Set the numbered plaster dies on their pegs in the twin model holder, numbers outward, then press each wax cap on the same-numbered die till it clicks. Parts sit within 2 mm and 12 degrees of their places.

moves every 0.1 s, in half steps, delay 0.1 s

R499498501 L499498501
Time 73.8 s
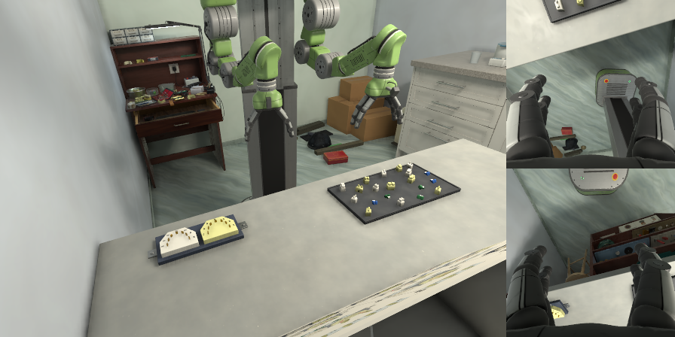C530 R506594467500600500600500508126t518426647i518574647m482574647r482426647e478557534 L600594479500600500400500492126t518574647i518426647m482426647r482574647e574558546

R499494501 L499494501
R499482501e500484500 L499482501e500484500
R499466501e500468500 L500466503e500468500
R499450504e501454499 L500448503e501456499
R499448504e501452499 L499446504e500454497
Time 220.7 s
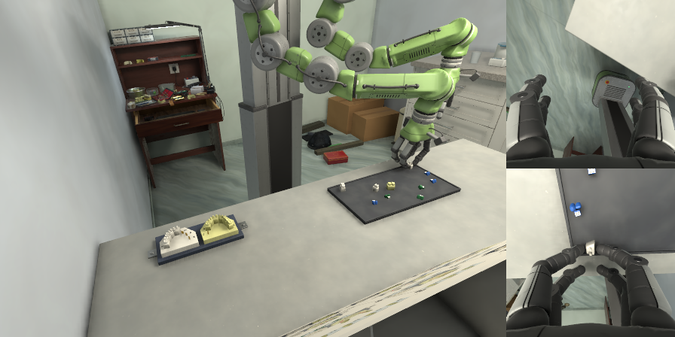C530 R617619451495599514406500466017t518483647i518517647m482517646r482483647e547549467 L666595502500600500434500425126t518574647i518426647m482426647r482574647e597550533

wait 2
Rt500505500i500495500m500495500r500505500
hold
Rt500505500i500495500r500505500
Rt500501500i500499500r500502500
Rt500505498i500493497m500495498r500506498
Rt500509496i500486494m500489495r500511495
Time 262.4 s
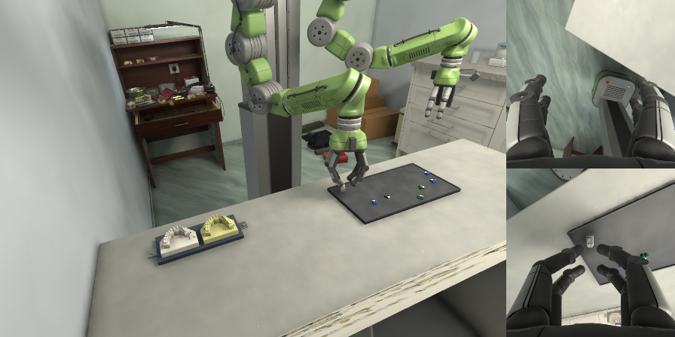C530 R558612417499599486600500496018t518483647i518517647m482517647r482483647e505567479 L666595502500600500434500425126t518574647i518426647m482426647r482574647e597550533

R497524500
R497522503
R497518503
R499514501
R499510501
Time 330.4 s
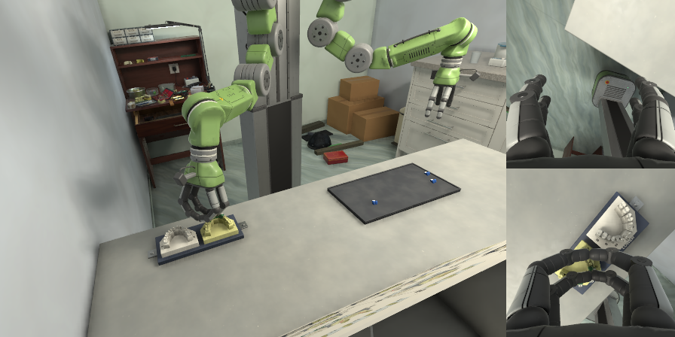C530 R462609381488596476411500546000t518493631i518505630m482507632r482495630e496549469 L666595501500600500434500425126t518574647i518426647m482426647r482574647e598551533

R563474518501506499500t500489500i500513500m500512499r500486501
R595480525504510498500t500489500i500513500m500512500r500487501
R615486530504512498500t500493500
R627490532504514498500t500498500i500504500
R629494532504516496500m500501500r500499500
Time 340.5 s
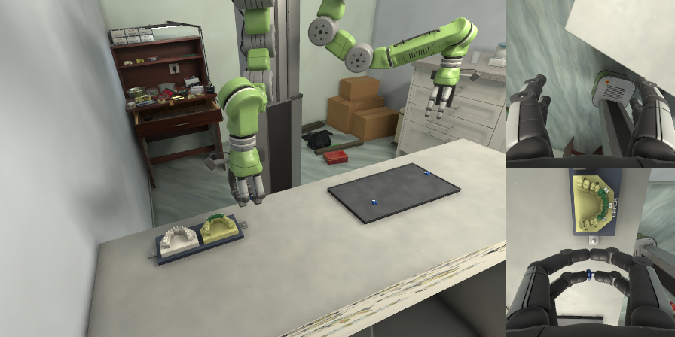C530 R484605389496600497462502593000t518493630i518506630m482513630r482487630e499555468 L666595502500600500434500425126t518574647i518426647m482426647r482574647e598551533

R361504469499502501500
R363506469
R368508471499502501500
R385510476
R406514480
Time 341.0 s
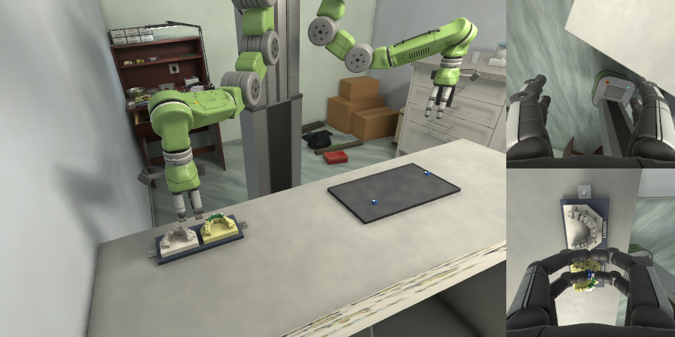C530 R450607381496600497464502593000t518493630i518506630m482513630r482487630e488551453 L665595501500600500434500425126t518574647i518426647m482426647r482574647e598551533

R439516489
R466516495
R487512499
hold
R500498503499502501500
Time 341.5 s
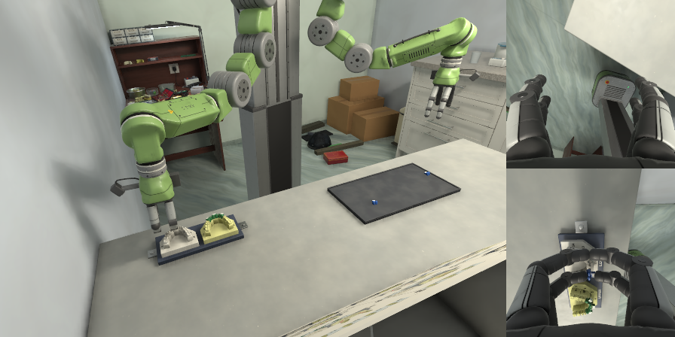C530 R439611378496600496464502593000t518493630i518506630m482513630r482487630e480550447 L665595501500600500434500425126t518574647i518426647m482426647r482574647e598551533

hold
hold
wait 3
R503498503
hold
hold
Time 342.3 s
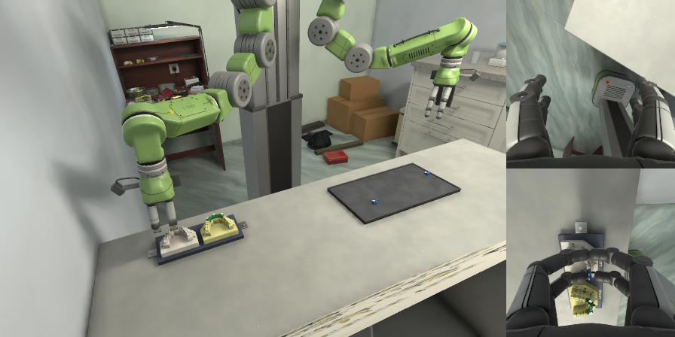C530 R439611378495600496464502593000t518493630i518506630m482513630r482487630e481550447 L665595501500600500434500425126t518574647i518426647m482426647r482574647e598551533

hold
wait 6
R500506503e500514500
R500510503
R500512503
R500508503
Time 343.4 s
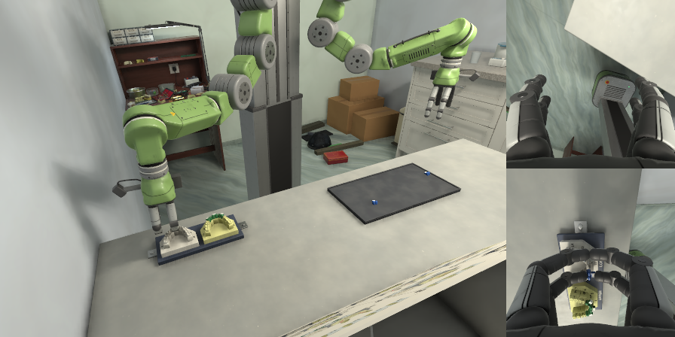C530 R439612378495600496464502593000t518493630i518506630m482513630r482487630e481552448 L665596502500600500434500425126t518574647i518426647m482426647r482574647e598552533

R502512504
R500510503
R500508503
R500506503
R500504503
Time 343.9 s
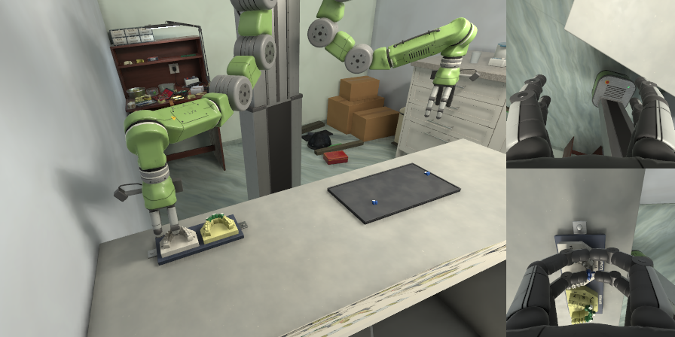C530 R439615378495600496464502593000t518493630i518506630m482513630r482487630e481552448 L665595501500600500434500425126t518574647i518426647m482426647r482574647e598552533

hold
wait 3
Rt500501500i500499499m500498499
Rt500496500i500504500m500501500r500500499
Rt500491501i500510500m500504500r500496500
Rt500490501i500511500m500504500r500495500
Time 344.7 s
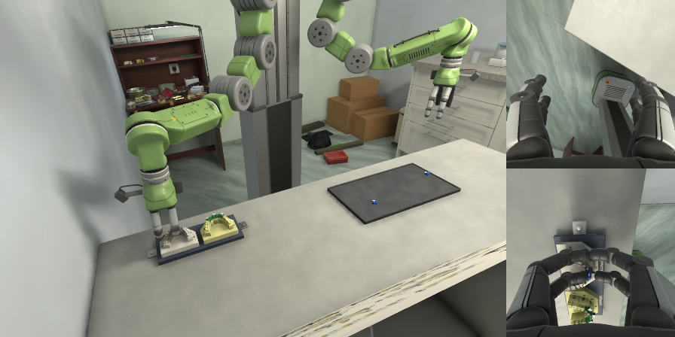C530 R439616378495600496464502593000t518492630i518507630m482513630r482487630e481553448 L665595501500600500434500425126t518574647i518426647m482426647r482574647e598552533

Rm500504501
Rt500497500i500504501
hold
hold
R500494503
R501488501501500501500
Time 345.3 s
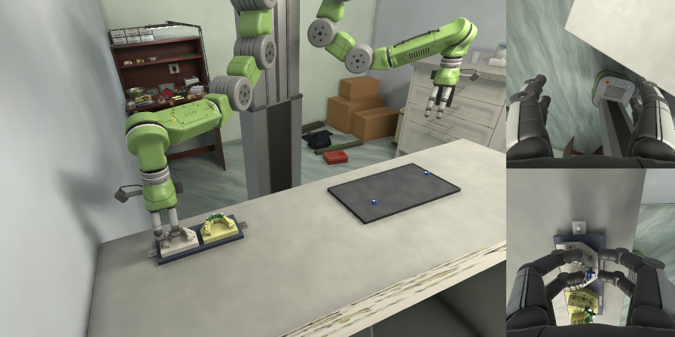C530 R439616378495600496464502593019t518482631i518517631m482518631r482482630e481553448 L665595501500600500434500425126t518574647i518426647m482426647r482574647e598552533

R501484501
R501482501501500501500
R501486501501500501500
hold
R501496501
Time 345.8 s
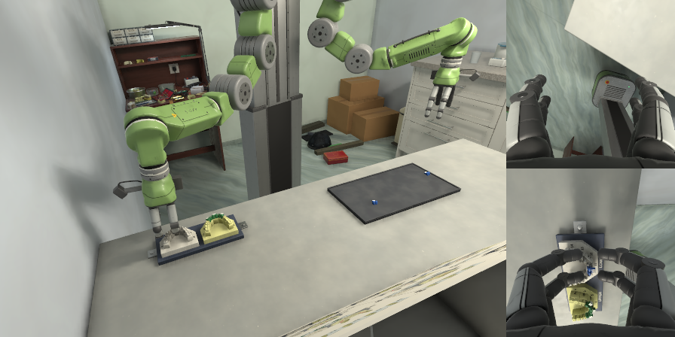C530 R439613378494600497464500593019t518482631i518517631m482518631r482482630e481552447 L665595501500600500434500425126t518574647i518426647m482426647r482574647e598552533

hold
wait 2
Rt500507500i500495500m500495500r500505501
hold
Ri500495500m500495500r500505500
Rt500504500i500495500m500495500r500506500
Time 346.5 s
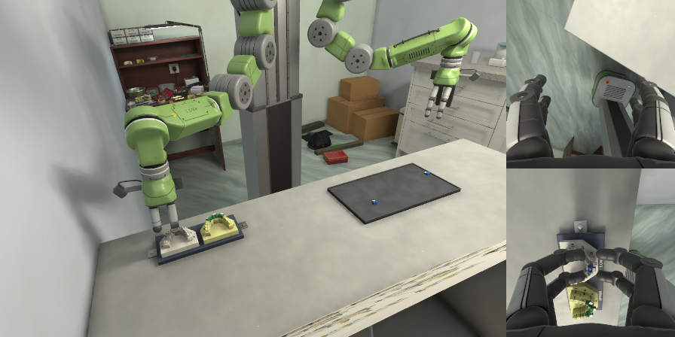C530 R439612378494600497464500593011t518487631i518514631m482515631r482485631e481551447 L665595501500600500434500425126t518574647i518426647m482426647r482574647e598552533

Ri500495500m500495500r500506500
Rt500503500i500495500m500495500r500505500
Rt500504500i500494500m500494500r500506500
Rt500504500m500495500
R500510503t500500499i500498499m500498499r500502499
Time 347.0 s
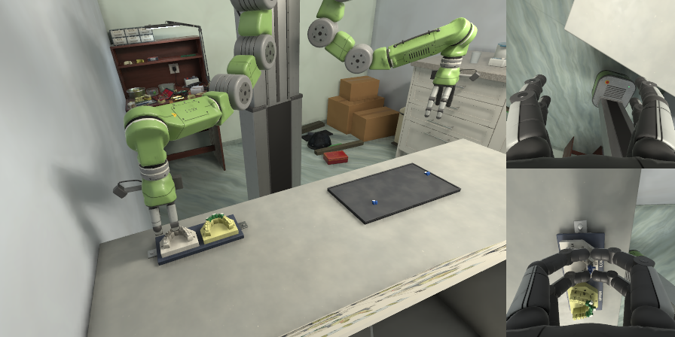C530 R439612378494600497464500593000t518492631i518507631m482508631r482493631e481552447 L665595501500600500434500425126t518574647i518426647m482426647r482574647e598552533

R497530503t500502498i500495497m500495497r500505497
R497538503t500503498
R499536504
R500538506
hold
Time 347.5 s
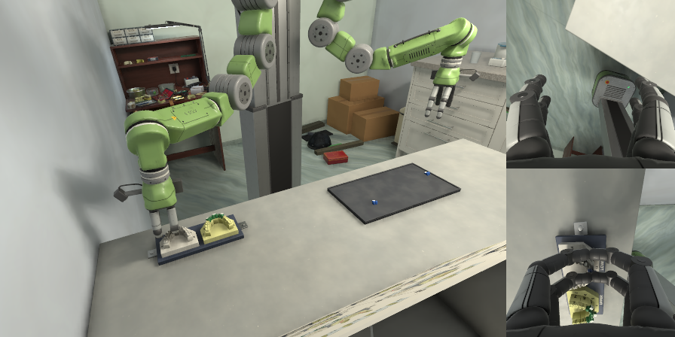C530 R439615378494600496464501593000t518493631i518506631m482507628r482495627e480552446 L666595502500600500434500425126t518574647i518426647m482426647r482574647e598552533

hold
Rt500502498i500497498m500495501
Rr500503503
R500524506t500501498
R502508507t500501499
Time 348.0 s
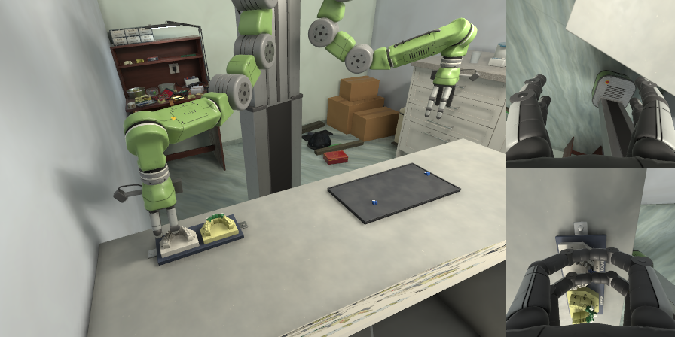C530 R439615378495600496464502593000t518493630i518506631m482508628r482495626e480552446 L666596502500600500434500425126t518574647i518426647m482426647r482574647e598552533

R503492506
R502482504
R502478504
R502482504
hold
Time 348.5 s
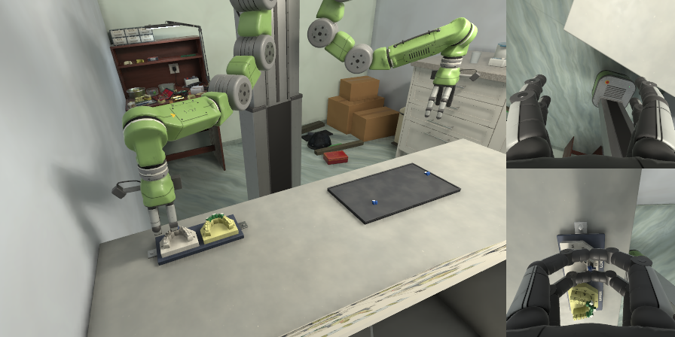C530 R439612378494600498464500593000t518493630i518505630m482507631r482494630e481552447 L665595501500600500434501425126t518574647i518426647m482426647r482574647e598552533

R500496503m500496498
hold
hold
hold
hold
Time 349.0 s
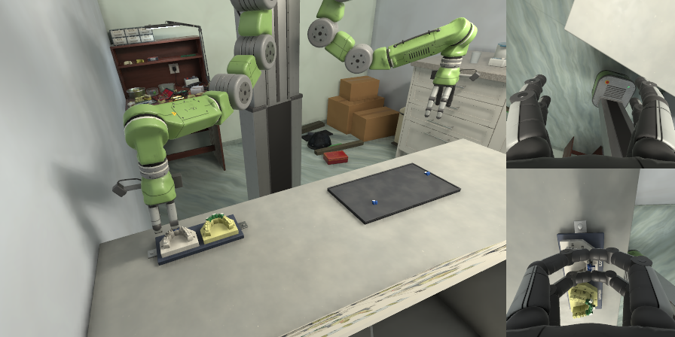C530 R439611378494600497464500593000t518493630i518505630m482507631r482494630e481551447 L665595501500600500434500425126t518574647i518426647m482426647r482574647e598552533

R503482503t500500499i500499499m500498498r500501499
R511468505t500495500i500506500m500504499r500495500
R537466513t500489500i500512500m500511499r500488500
R570474522500498500500t500488501i500514501m500512500r500486501
R604482533501496499500t500492500r500490500
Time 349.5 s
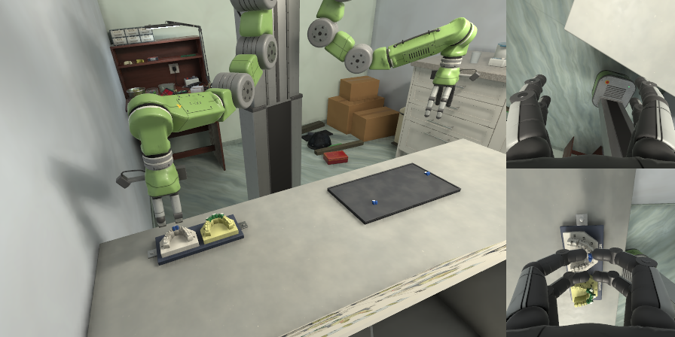C530 R444606380493600497464500593011t518485630i518512630m482513630r482488630e483551449 L665595501500600500434500425126t518574647i518426647m482426647r482574647e598552533

R627486538501496499500t500497500i500505500r500495500
R637490542501496499500
R637494542503496497500t500501500
R637496542503494497500i500499500
R635498541501494496500m500499500r500501500
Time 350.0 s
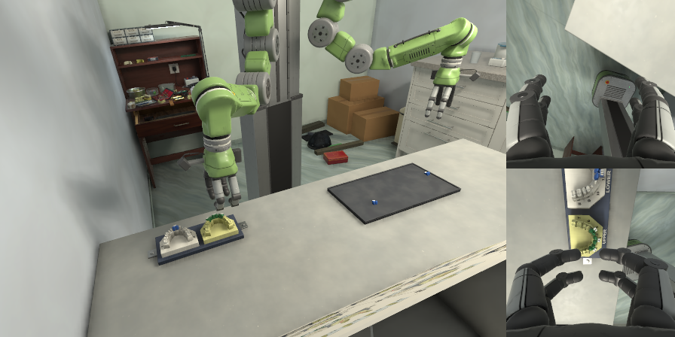C530 R477603389494600498461500592023t518481630i518520631m482519631r482481630e496555463 L666595502500600500434500425126t518574647i518426647m482426647r482574647e598552533

R637498539501496496500
R638500541501496496500
R637500542503494497500
R637502542503494497500
R638502541501496496500
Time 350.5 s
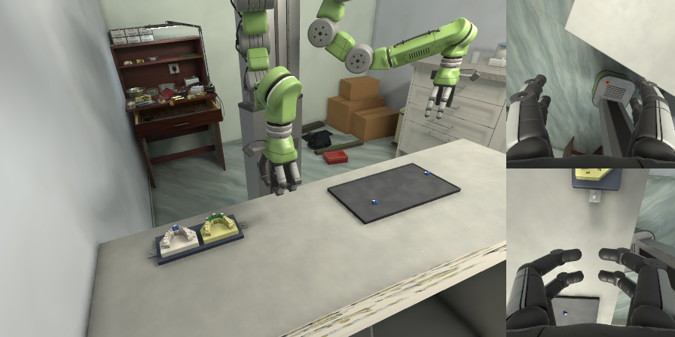C530 R512603400495600498456500590021t518481630i518519631m482519631r482481630e502556475 L666595502500600500434500425126t518574647i518426647m482426647r482574647e598552533

R637502539501496496500
R637500539501496496500
R635500541501494496500
R637502542501494496500
R638504541
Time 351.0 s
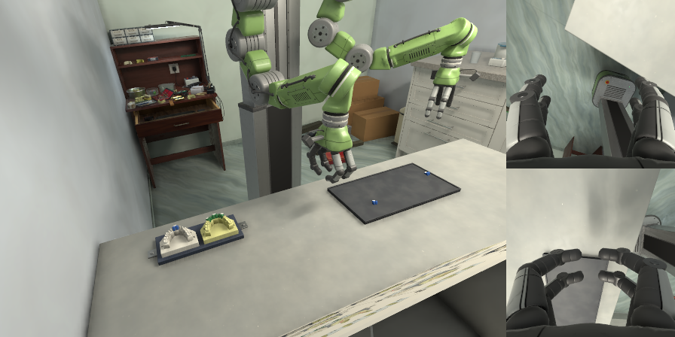C530 R547603410496600498452500588021t518481630i518519631m482519631r482481630e507558475 L666595502500600500434500425126t518574647i518426647m482426647r482574647e598552533

R638504541501496496500
R638504541501494496500
R637504539501494496500
R638504541501496496500
R635508541501496496500
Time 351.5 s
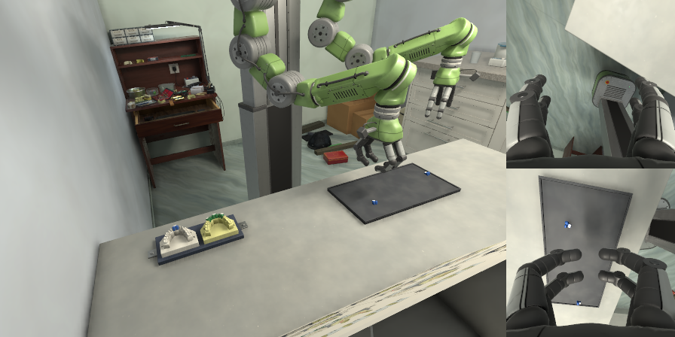C530 R582604421498600499449500586021t518481630i518519631m482518631r482482630e521558467 L666595502500600500434500425126t518574647i518426647m482426647r482574647e598552533

R635512541501494496500
R631516539
R625522537501496496500
R601532530501496496500
R571538521
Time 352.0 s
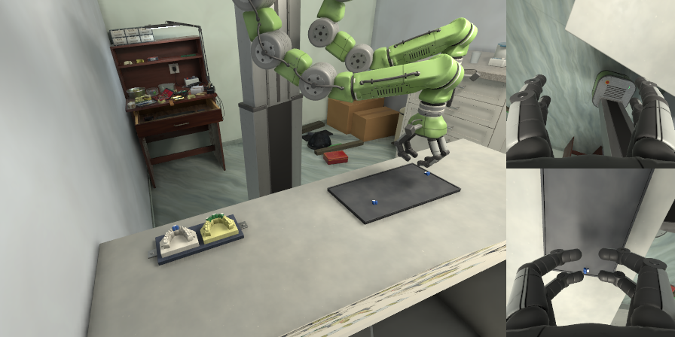C530 R616609431498600500445499584021t518481630i518519631m482518631r482482630e545552463 L666595502500600500434500425126t518574647i518426647m482426647r482574647e597552533

R537536513
R513526504
R499514501
hold
hold
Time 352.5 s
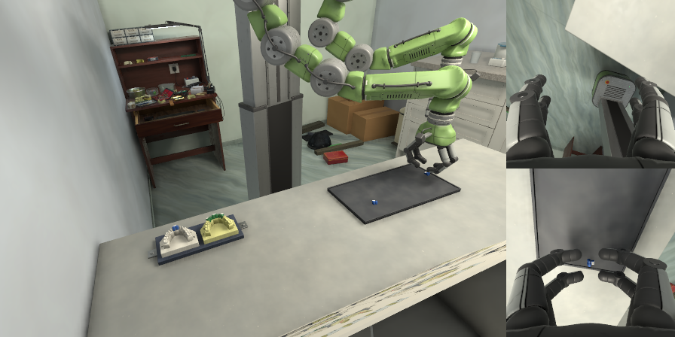C530 R623616433499600500445499583021t518481630i518519631m482518631r482482630e552550463 L666595502500600500434500425126t518574647i518426647m482426647r482574647e597552533

R500498500
hold
hold
hold
hold
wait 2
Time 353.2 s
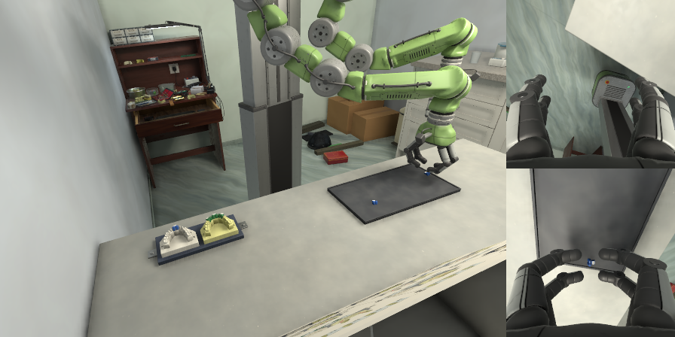C530 R623616433500600500445500583021t518481630i518519631m482518631r482482630e552550463 L666595502500600500434500425126t518574647i518426647m482426647r482574647e597552533

R496498499
hold
R494498500
hold
hold
R497510500500498500500
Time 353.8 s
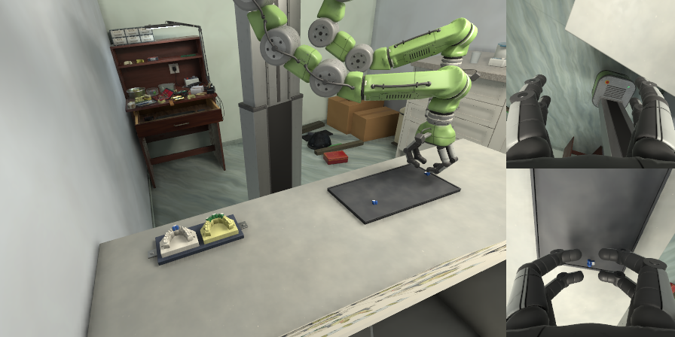C530 R623616433500600500445500583021t518481630i518519631m482518631r482482630e552550463 L666595502500600500434500425126t518574647i518426647m482426647r482574647e597552533

R497522500
R497526500
R497524500
R497520500
R496518502
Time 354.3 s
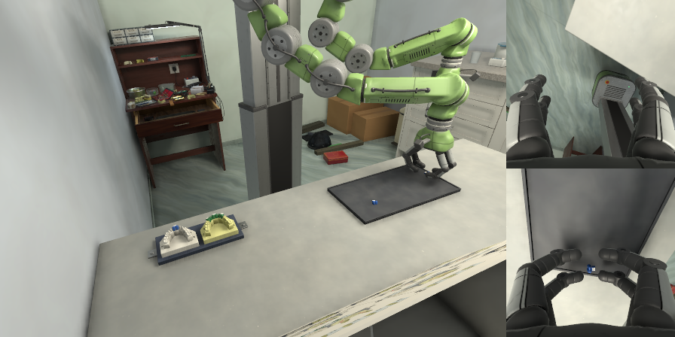C530 R623621433499600500444500583021t518481630i518519631m482518631r482482630e552551462 L666595502500600500434500425126t518574647i518426647m482426647r482574647e597552533

R499512501
R499508501
R497504500
hold
hold
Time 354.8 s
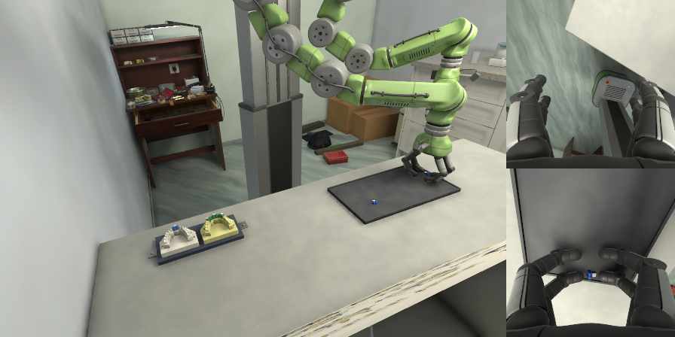C530 R623624433500600500444500583021t518481630i518519631m482518630r482482630e553551462 L666595502500600500434500425126t518574647i518426647m482426647r482574647e597552533

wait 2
Rt500504500i500495500m500495500r500505500
hold
Rt500504500i500495500
Rt500503500i500495500m500495500r500505500
Rt500503500i500495500m500495500r500505500
Rt500503500i500495500m500498500
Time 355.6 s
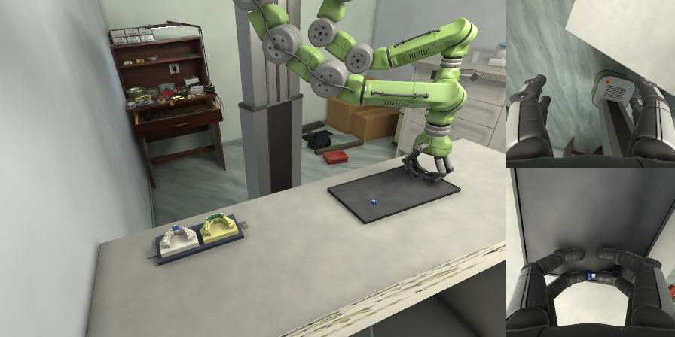C530 R623624433500600500444500583012t518486630i518513630m482514630r482486630e552551462 L666595502500600500434500425126t518574647i518426647m482426647r482574647e598552533

Rt500504500i500495500m500501500r500499500
Rt500504500i500495500
Rt500504500i500495500
Rt500504500
Rt500504500
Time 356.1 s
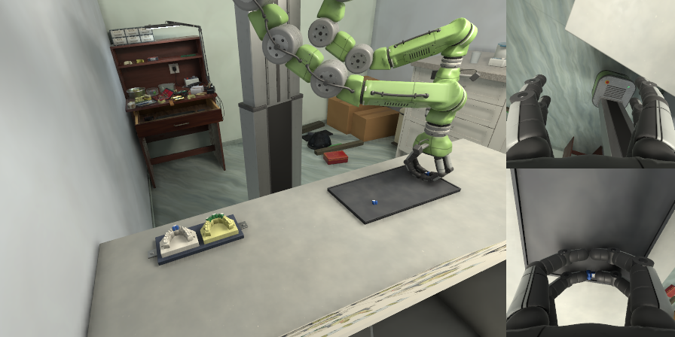C530 R623624433500600500444500583000t518491630i518506630m482514630r482487630e552551462 L666595502500600500434500425126t518574647i518426647m482426647r482574647e598552533

Rt500504500
Rt500500499i500498499m500498499r500502499
Ri500496498m500497499r500503499
R496498502t500501499m500496499r500504499
R496490502i500496498
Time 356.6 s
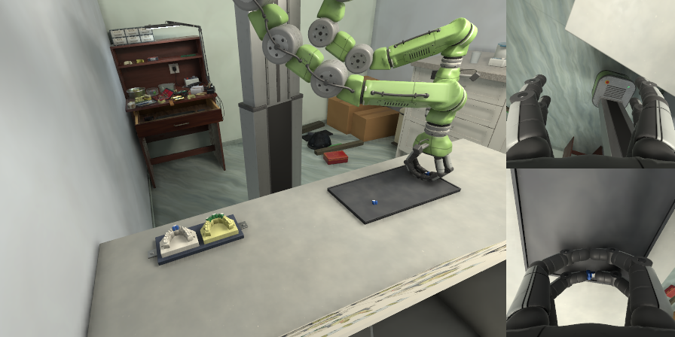C530 R623624433500600500444500583000t518492630i518506630m482513630r482487630e552551462 L666595502500600500434500425126t518574647i518426647m482426647r482574647e598552533

R497484500t500502499m500497499
R497484500
R496488502r500503498
R499492501
R499496501
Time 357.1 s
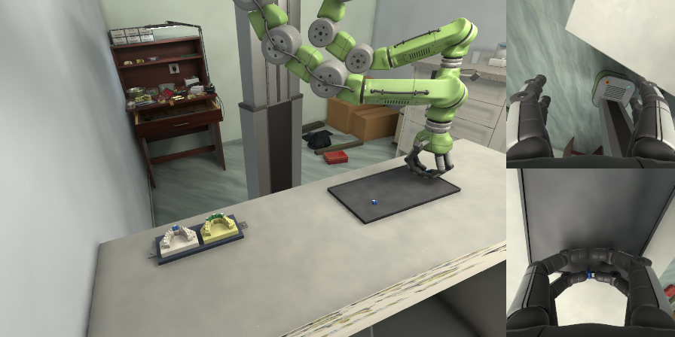C530 R623622433500600500444500583000t518492630i518505630m482513631r482487631e552551462 L666595502500600500434500425126t518574647i518426647m482426647r482574647e597552533

hold
hold
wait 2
R497496500
R497480500
R494462500
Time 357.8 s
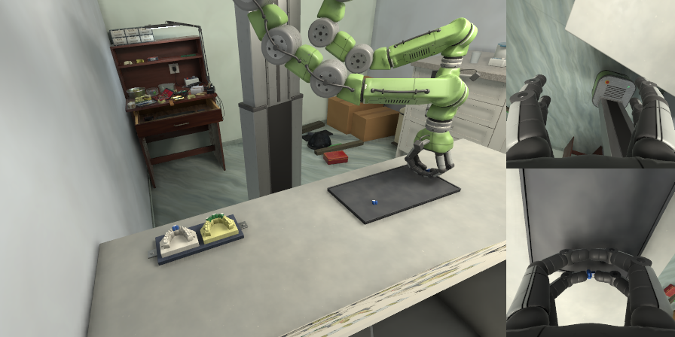C530 R623621433500600500444500583000t518492630i518505630m482513631r482487630e552551462 L666595502500600500434500425126t518574647i518426647m482426647r482574647e597552533

R477448495t500501499
R453446488500504500500
R417456479500512500500
R388468470500518500500
R370478465501520501500
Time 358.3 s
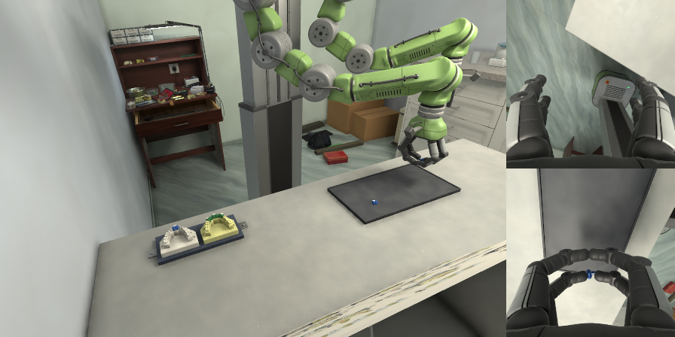C530 R614610430500600500447500585000t518492630i518505630m482513631r482487630e544554463 L666595502500600500434500425126t518574647i518426647m482426647r482574647e597552533

R363484464501520501500
R363490464500522503500i500498498
R365494465500522503500
R363496464500522503500i500498499
R362496462500522503500
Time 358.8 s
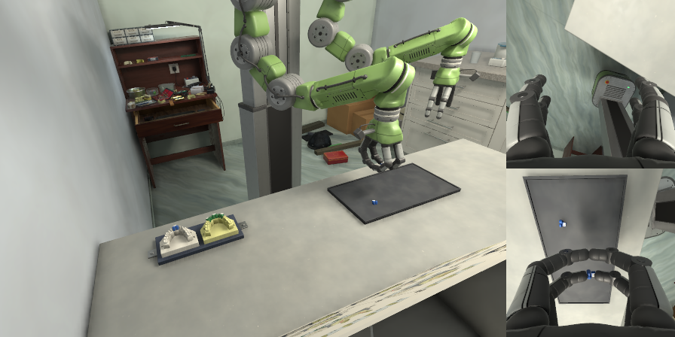C530 R581606421501600500464500593000t518492630i518505630m482513631r482487630e521560468 L666595502500600500434500425126t518574647i518426647m482426647r482574647e598552533

R362496462500522503500
R363498464500522503500
R363500464500520503500
R363500464500520503500
R363500464500522503500
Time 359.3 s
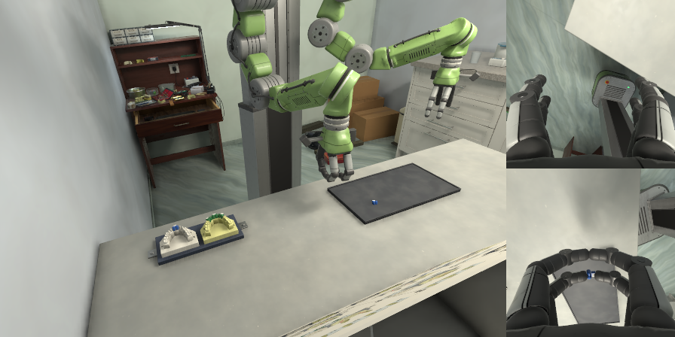C530 R543605410501600500484500599000t518492630i518505630m482513631r482487630e507561475 L666595502500600500434500425126t518574647i518426647m482426647r482574647e598552533

R362500465500522503500
R362500465499522501500
R362502465499520501500
R363502464500520503500
R362502462500522503500
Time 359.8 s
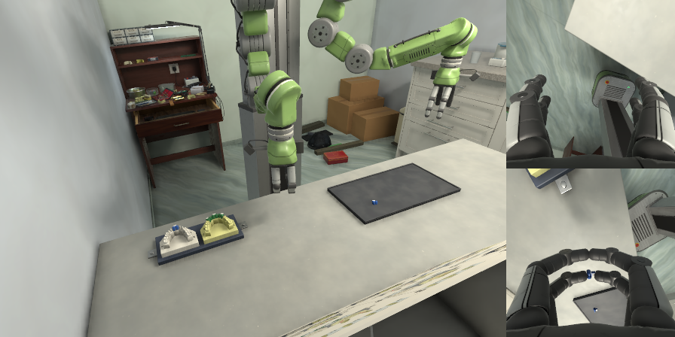C530 R509605400501600500502500600000t518492630i518505630m482513631r482487630e502560476 L666595502500600500434500425126t518574647i518426647m482426647r482574647e598552533

R363502464500522503500
R363502464500522503500e473486453 Le500502500
R361502464499520504500
R362504465497520503500
R365506465499520501500
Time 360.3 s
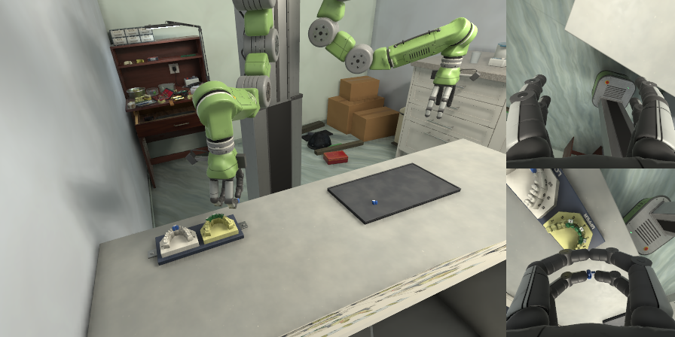C530 R474606390501600500521500598000t518492630i518505630m482513631r482487630e496557464 L666595501500600500434500425126t518574647i518426647m482426647r482574647e598552533

R369508466500520503500
R385510470500518503500
R408514478499514501500
R440518487
R467518494
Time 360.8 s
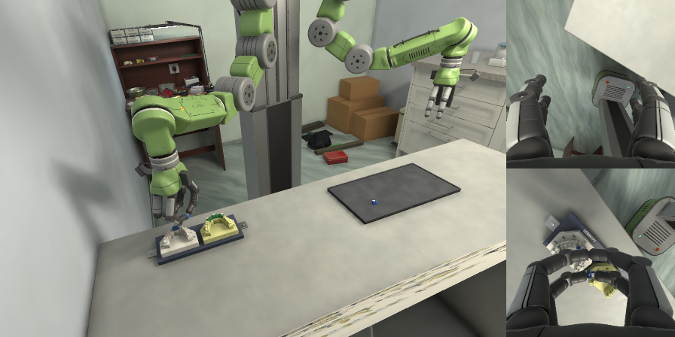C530 R446609382501600501535499594000t518492630i518505630m482513631r482487630e483554450 L665595501500600500434500425126t518574647i518426647m482426647r482574647e598552533

R487510499
R496502502
hold
hold
hold
hold
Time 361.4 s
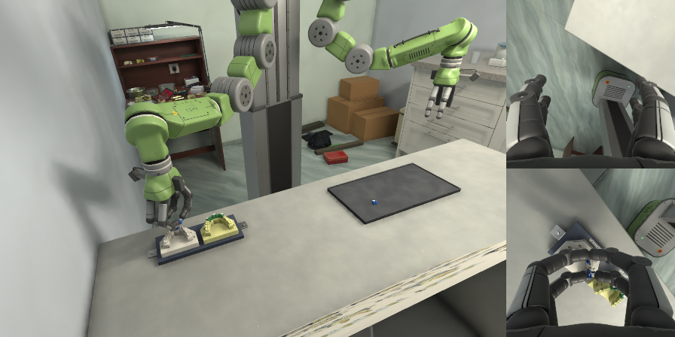C530 R443611381500600500535500594000t518492630i518505630m482513631r482487630e481554448 L665595501500600500434500425126t518574647i518426647m482426647r482574647e598552533

hold
R503498503
R504498504
hold
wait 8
R500506503
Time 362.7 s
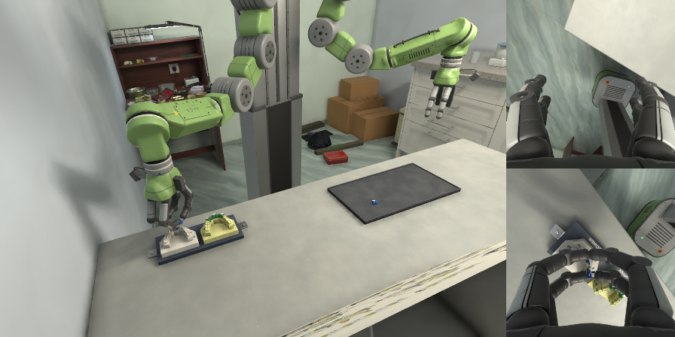C530 R444611382500600500535500594000t518492630i518505630m482513631r482487630e481554448 L665595501500600500434500425126t518574647i518426647m482426647r482574647e598552533

R500510503
R500512503
R497510503
R497510503
R500508503
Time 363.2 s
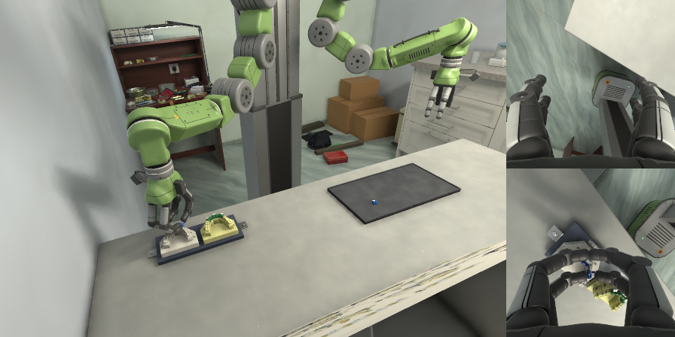C530 R443614382500600500535500594000t518492630i518505630m482513631r482487630e481555449 L665595501500600500434500425126t518574647i518426647m482426647r482574647e598552533

R500508503
R500506503
R500504503
hold
Ri500497499
